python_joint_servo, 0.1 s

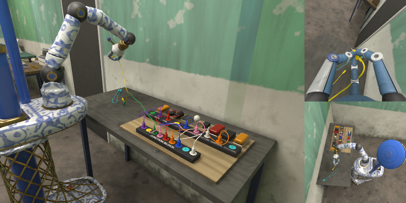R joints 22 23 15 99 53 78 -31, 506 130 346, -1 85 -53, 100 2 2, 5, tips 0 -7 144, 11 2 146, -12 4 146. Torso joints 576. Base. Camera -262 -1070 558, 65 66 -37, 72 -70 1
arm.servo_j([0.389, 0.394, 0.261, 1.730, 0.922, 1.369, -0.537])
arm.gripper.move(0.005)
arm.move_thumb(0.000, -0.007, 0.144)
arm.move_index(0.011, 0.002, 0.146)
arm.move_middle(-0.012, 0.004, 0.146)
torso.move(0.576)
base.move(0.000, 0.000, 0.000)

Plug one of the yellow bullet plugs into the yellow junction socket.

arm.servo_j([0.418, 0.367, 0.288, 1.691, 0.944, 1.428, -0.658])
arm.gripper.move(0.000)
arm.move_thumb(0.000, -0.001, 0.141)
arm.move_index(-0.005, -0.002, 0.137)
arm.move_middle(0.004, -0.002, 0.137)
